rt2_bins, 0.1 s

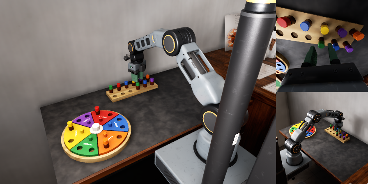R 629 13 91, -1 0 -100, 36 -93 0, 34. Base. Camera -251 493 621, 74 -41 -53, -50 -87 -3

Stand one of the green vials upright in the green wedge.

0 128 128 121 128 128 128 162 128 128 128
